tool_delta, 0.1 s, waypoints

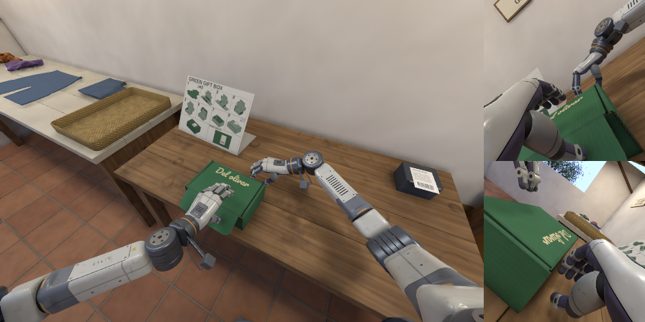R 66 584 478, -48 88 5, -85 -48 24, 29, tips 15 25 124, 21 70 126, 4 69 126, -12 70 122, -27 72 109. L -57 529 329, 34 77 54, -40 64 -66, 81, tips 18 -1 126, 21 -97 126, 4 -97 125, -13 -97 122, -28 -98 106. Base. Head -7 45. Camera 640, 0 70 71, 100 0 0

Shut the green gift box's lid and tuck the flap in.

R500501501499499501499t500500500i500499500m500500500r500501500l500501500 L498507513518499501506t494508498i500501500m500501500r501500500l500501500 B500500500 E500497
